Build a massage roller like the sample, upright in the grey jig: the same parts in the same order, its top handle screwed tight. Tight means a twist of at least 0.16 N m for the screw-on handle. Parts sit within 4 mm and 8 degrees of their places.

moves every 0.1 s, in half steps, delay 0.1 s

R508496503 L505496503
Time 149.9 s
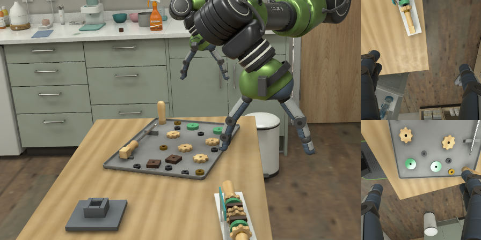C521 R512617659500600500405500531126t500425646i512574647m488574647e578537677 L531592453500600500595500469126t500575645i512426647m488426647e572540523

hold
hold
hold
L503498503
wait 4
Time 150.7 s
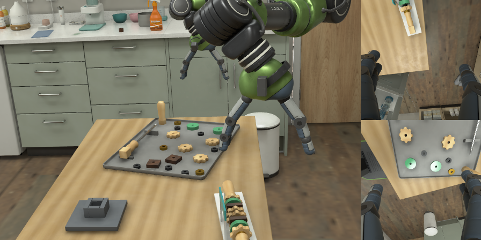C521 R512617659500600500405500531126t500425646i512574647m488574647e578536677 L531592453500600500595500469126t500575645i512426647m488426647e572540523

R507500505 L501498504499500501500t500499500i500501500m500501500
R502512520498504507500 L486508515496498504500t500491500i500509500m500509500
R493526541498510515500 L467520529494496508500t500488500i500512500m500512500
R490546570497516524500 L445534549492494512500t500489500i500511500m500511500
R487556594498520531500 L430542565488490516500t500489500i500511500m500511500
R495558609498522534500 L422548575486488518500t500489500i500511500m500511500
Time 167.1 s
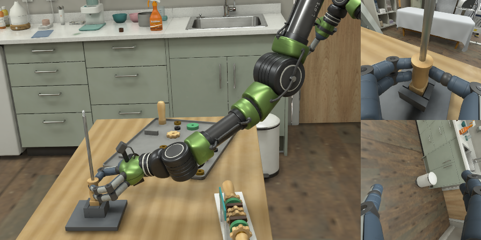C521 R613610736455554571519428567126t500425646i512574647m488574647e687602644 L434650526410528467466500594018t500518629i512483630m488481630e557593563

L503512500
L503512500
L503508500
hold
hold
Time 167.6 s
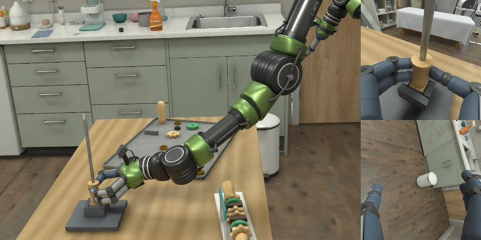C521 R613610736455554571519428567126t500425646i512574647m488574647e687602644 L434652526409527467466500594018t500518629i512484630m488481630e555591562

hold
L501500499
hold
hold
hold
L501498499
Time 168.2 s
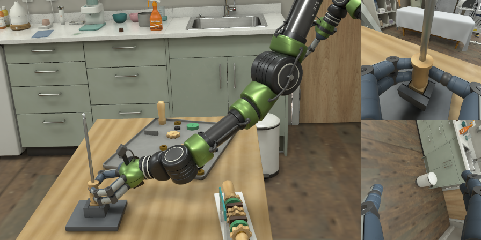C521 R613610736455554571519428567126t500425646i512574647m488574647e687602644 L434651526410528467466500594018t500518629i512484630m488481630e555591562

hold
hold
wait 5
Lt500491496m500510495
L503500500t500495498i500504498m500505498
L503506500t500499500i500501500m500500501
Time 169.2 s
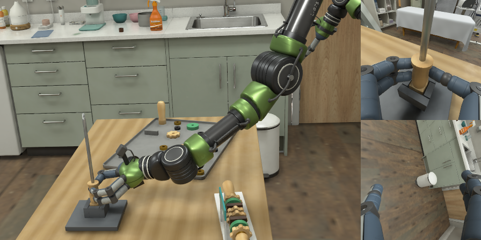C521 R613610736455554571519428567126t500425646i512574647m488574647e687602644 L434651526410528467466500594018t500518629i512484630m488481630e555591562

L504508502t500501500i500499500m500499500
Lt500503500i500497500m500497500
Lt500504500i500496500m500496500
Lt500508500i500491500m500492500
Lt500509500i500490500
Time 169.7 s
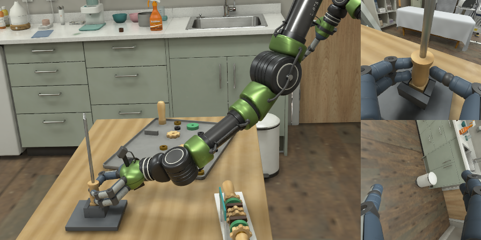C521 R613610736455554571519428567126t500425646i512574647m488574647e687602644 L434653526410528467466500594025t500522629i512481630m488478631e555591562

Lt500506500i500493500
hold
hold
hold
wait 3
L512494505
